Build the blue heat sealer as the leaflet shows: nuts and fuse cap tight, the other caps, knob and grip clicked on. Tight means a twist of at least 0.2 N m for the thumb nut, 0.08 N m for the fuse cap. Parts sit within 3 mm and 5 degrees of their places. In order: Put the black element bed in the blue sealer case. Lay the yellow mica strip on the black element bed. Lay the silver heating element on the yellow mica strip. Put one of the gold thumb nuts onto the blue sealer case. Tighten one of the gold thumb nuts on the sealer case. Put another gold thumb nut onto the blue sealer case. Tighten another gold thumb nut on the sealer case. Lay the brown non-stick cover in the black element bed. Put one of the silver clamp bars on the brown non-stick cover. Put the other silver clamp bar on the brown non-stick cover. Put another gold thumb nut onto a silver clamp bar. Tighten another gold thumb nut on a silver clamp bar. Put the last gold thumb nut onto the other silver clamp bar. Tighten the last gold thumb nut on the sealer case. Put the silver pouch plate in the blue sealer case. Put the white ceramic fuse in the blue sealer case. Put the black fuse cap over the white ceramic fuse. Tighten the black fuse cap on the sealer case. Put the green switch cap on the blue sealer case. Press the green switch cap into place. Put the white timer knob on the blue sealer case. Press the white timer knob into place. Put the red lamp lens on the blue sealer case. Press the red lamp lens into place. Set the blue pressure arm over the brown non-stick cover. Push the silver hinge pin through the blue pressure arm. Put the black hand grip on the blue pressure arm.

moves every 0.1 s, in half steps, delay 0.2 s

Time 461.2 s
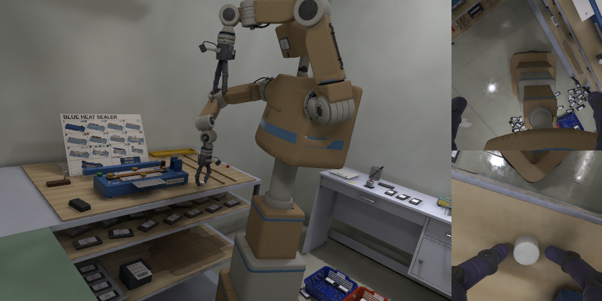C514 R491640622500600500447500415034t500474646i500525647e497537664 L496516526500600500478500598126t500575646i500426647e557449498

Rt500505500i500495500
Rt500505500i500495500
Rt500503499i500495498
Rt500509496i500485494
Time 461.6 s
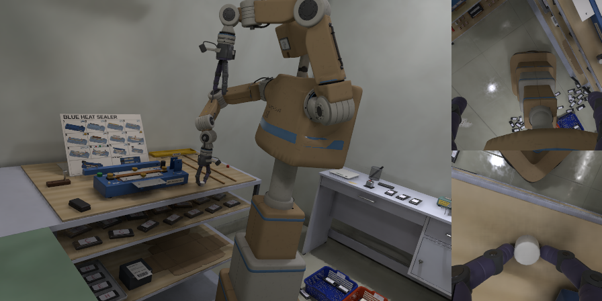C514 R491640622500600500447500415025t500480646i500521647e497537664 L496516526500600500478500598126t500575646i500426647e557449498

Rt500515494i500476490
Rt500517493i500475489
Rt500517493
Rt500518493
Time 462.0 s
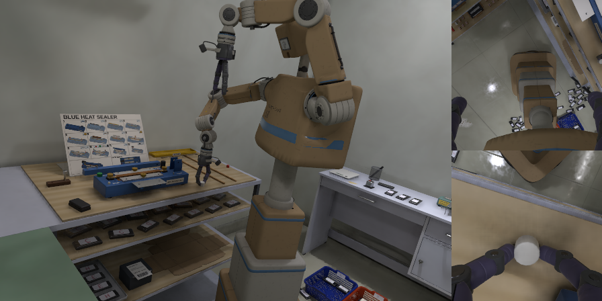C514 R490640622500600500447500415022t500480646i500519646e497537664 L496516526500600500478500598126t500575646i500426647e557449498

hold
Rt500517493
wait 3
R504492498
R504484498
R500464500
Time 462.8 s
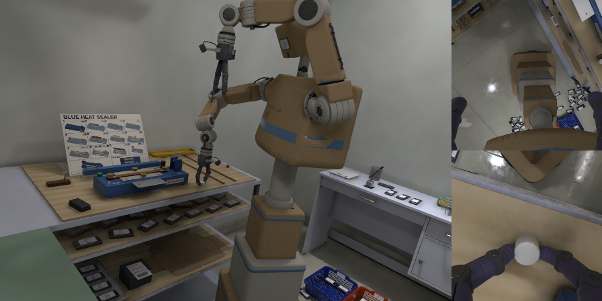C514 R491640622500600500447500415022t500481646i500519646e497537664 L496516526500600500478500598126t500575646i500426647e557449498

R497440497500502500500
R483420492500504500500e487452501
R463408481500508500500
R438420473502514499500
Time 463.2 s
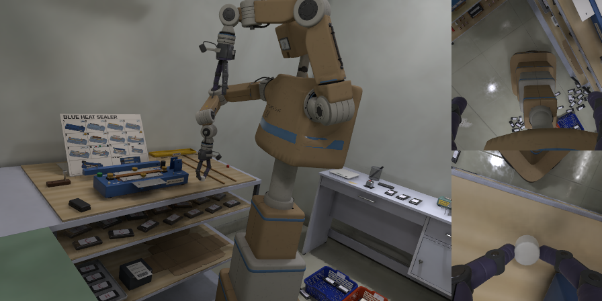C514 R489629621499600500446499416022t500481646i500519646e497531666 L496516526500600500478500598126t500575646i500426647e557449498

R414446464501520497500
R399472460502522499500
R396490459500522500500
R409502464501520502500
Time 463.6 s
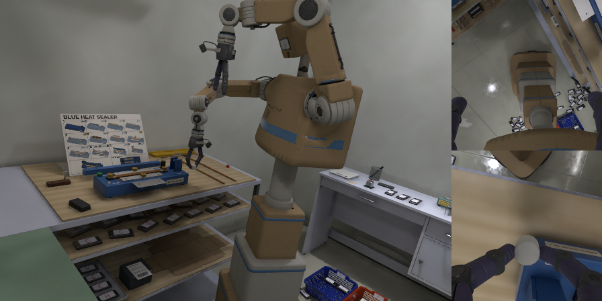C514 R472617615500600500436500423022t500481646i500519646e490524658 L496516526500600500478500598126t500575646i500426647e557449498

R433512473501516502500
R461512482499510503500
R485506491
hold
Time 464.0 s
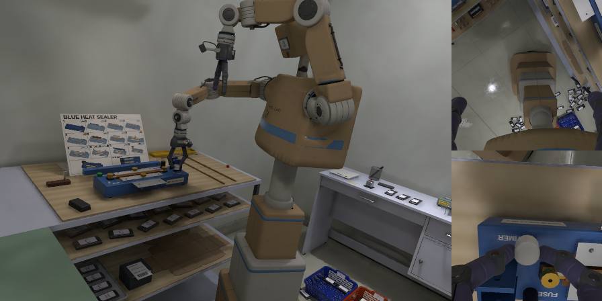C514 R456619609501600500427500432022t500481646i500519646e486526646 L496516525500600500478500598126t500575646i500426647e557449498

hold
R502498499501500502500
R501502497e495496489
R500508496503500501500
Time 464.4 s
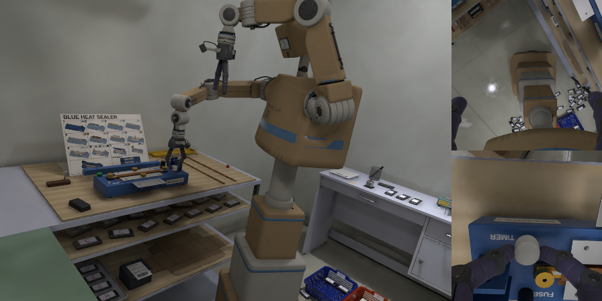C514 R456620608499600500427499432022t500481646i500519646e486526646 L496516526500600500478500598126t500575646i500426647e557449498

R501510497
R504512498
R504512498
R504512498
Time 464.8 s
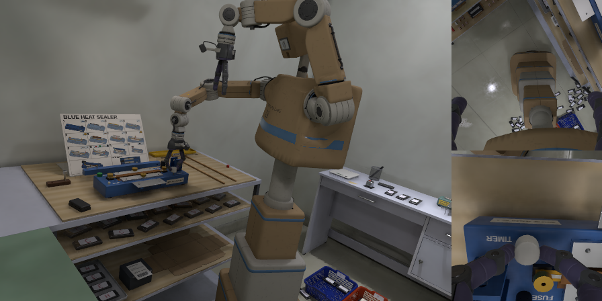C514 R455623608499600501427500432022t500481646i500519646e486527644 L496516525500600500478500598126t500575646i500426647e557449498

R504512498500500500500
R504510498
R502506499
hold
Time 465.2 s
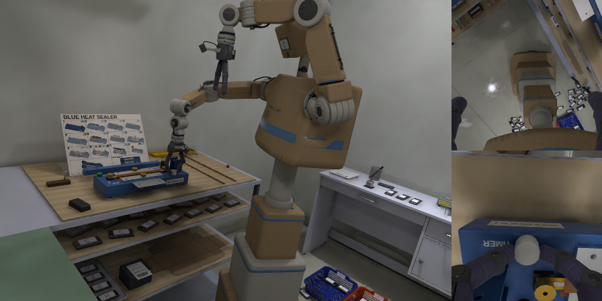C514 R455626608500600501427500432022t500481645i500519646e486528643 L496516526500600500478500598126t500575646i500426647e557449498

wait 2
R502498499t500509497i500487496
Rt500501500i500499500
R502496499t500498500i500502500
R502494499t500496500i500504500
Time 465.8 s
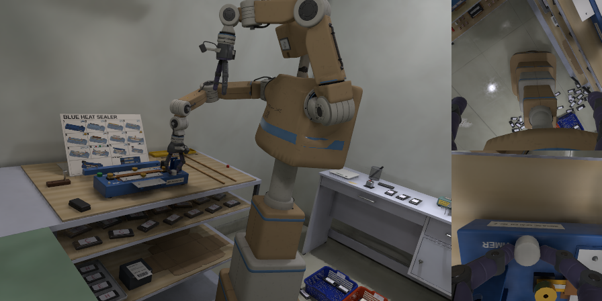C514 R455626608500600501427500432023t500480646i500520646e486529643 L496516526500600500478500598126t500575646i500426647e557449498

R502486499t500493500i500507500
R504476498t500492500i500507500
R504470498t500495500i500505500
R500472496
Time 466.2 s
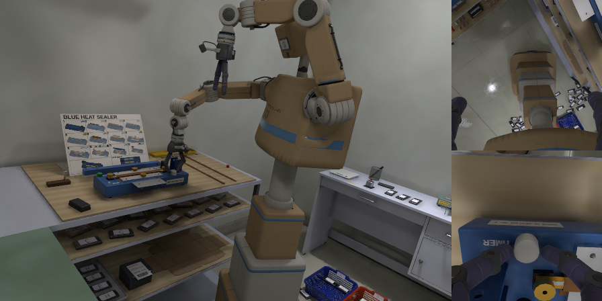C514 R455624608499600501427500432036t500473646i500526646e486527644 L496516526500600500478500598126t500575646i500426647e557449498

R485482481495500504500
R472492467492500506500
R477500473494500505500
R492504488
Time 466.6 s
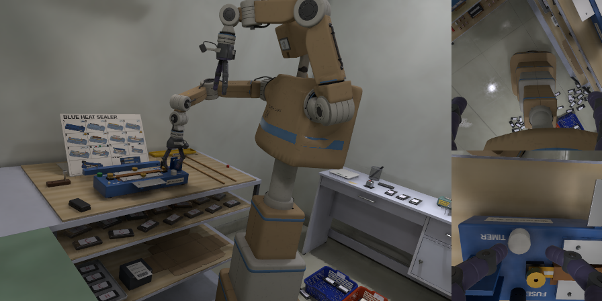C514 R452620605497600498427496432040t500471646i500528646e485526642 L496516526500600500478500598126t500575646i500426647e557449498

R504506498
R504508500
hold
Rt500499501
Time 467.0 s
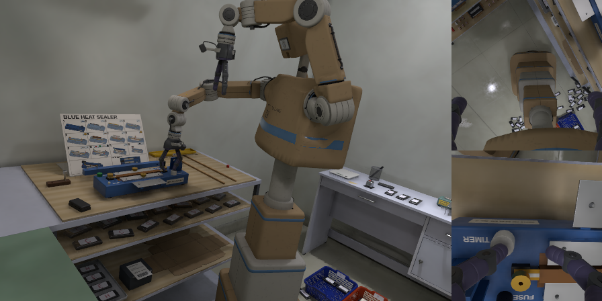C514 R450621603496600497427495432040t500472645i500528646e485527641 L496516526500600500478500598126t500575646i500426647e557449498

R502506499
hold
Rt500499502
hold
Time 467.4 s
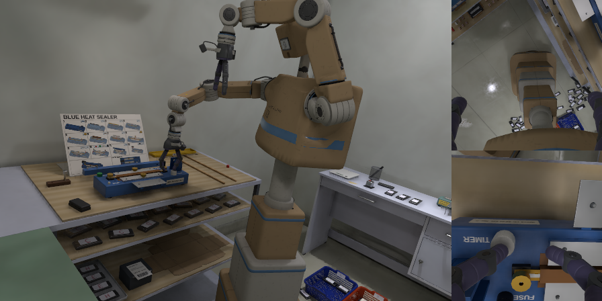C514 R450621603497600497427496432040t500472645i500528646e485527640 L496516525500600500478500598126t500575646i500426647e557449498

R504502500t500503501i500495500
R506476504t500501500i500497500
R513446514498504501500t500508498i500488497
R535428544498512501500t500514495i500480493
R557434573500520500500t500515495i500479492e531456594
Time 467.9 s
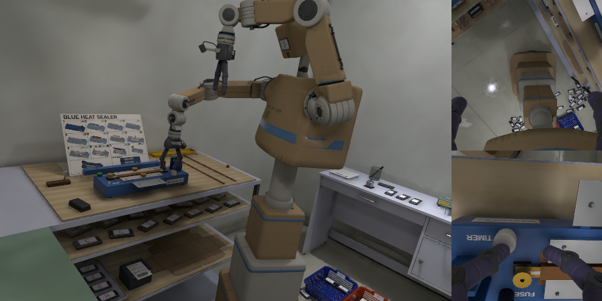C514 R451616605496600497426495433032t500475646i500524646e485524644 L496516526500600500478500598126t500575646i500426647e557449498

R570454594501526497500t500496502i500506503e541458598
R577472604500530496500e556474602
R578486606500530496500e564492599
R577494604500530496500e574500592
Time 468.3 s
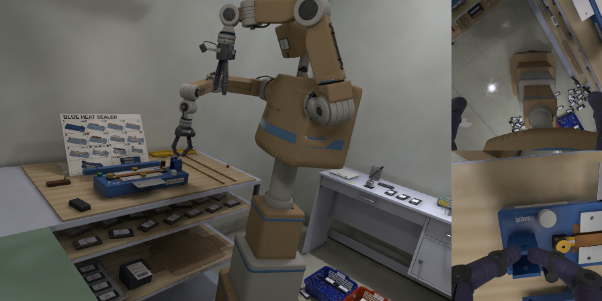C514 R464606623496600497416495447021t500480645i500517645e494517666 L496516526500600500478500598126t500575646i500426647e557449498

R578498606500530496500e582500586
R580498607501530497500
R577496604501528497500i500501500
R577498604501528497500
